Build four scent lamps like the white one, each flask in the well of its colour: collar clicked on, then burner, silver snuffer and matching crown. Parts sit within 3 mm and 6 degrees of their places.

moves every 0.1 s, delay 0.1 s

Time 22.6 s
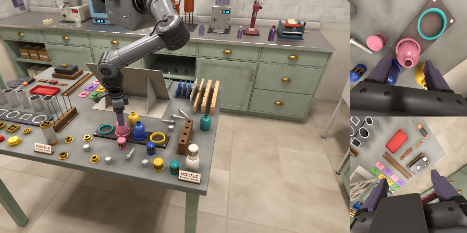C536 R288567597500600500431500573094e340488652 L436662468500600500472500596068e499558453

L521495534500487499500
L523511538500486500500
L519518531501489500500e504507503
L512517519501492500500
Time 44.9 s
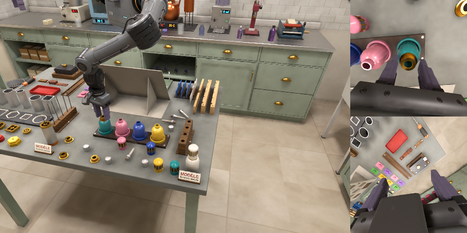C536 R288567597500600500431500573094e340489652 L414663473500600500413500549044e474558451

L475476492500504500500
L461487487500507500500
L452503483500509500500e455500507
L449518483500510500500e451508511
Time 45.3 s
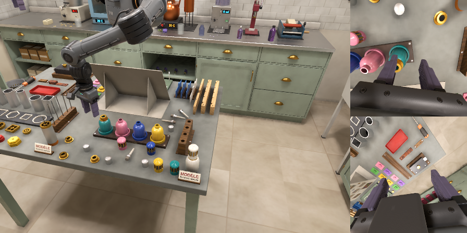C536 R288568597500600500431500573094e340489652 L401656468500600500417500556048e467554451

L451529484500509500500e449515516
L456538485499508500500
L460540486499507500500
L472532490500505500500
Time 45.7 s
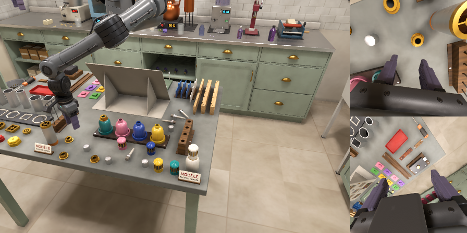C536 R288567597500600500431500573094e340488652 L380670461500600500426500567048e444559458

L481520494500503501500
L492510496499502501500
L498504499
hold
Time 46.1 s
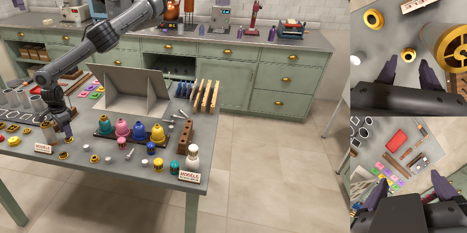C536 R288567597500600500431500573094e340488652 L373677459500600500429500570048e434566465

hold
L500506500
L500512500
L501517501
